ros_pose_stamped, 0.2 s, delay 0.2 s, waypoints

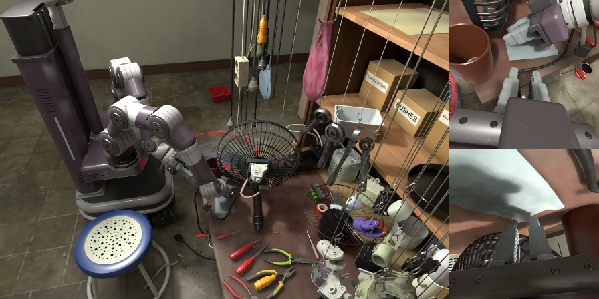R 467 -315 26, 43 56 -71, -77 64 4, 19. L 336 -272 81, 71 -44 -55, -54 -84 -1, 20. Camera 280 -1108 915, 16 75 -64, 98 -20 0
right_pose: {position: {x: 0.4671, y: -0.3147, z: 0.0256}, orientation: {x: -0.384, y: 0.841, z: 0.177, w: 0.339}}
right_gripper: {position: 0.0188}
left_pose: {position: {x: 0.3361, y: -0.2721, z: 0.0809}, orientation: {x: 0.846, y: -0.247, z: 0.454, w: 0.129}}
left_gripper: {position: 0.0197}

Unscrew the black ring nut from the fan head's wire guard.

right_pose: {position: {x: 0.4609, y: -0.3229, z: 0.0359}, orientation: {x: -0.384, y: 0.840, z: 0.178, w: 0.339}}
left_pose: {position: {x: 0.3354, y: -0.2718, z: 0.0809}, orientation: {x: 0.846, y: -0.247, z: 0.455, w: 0.129}}
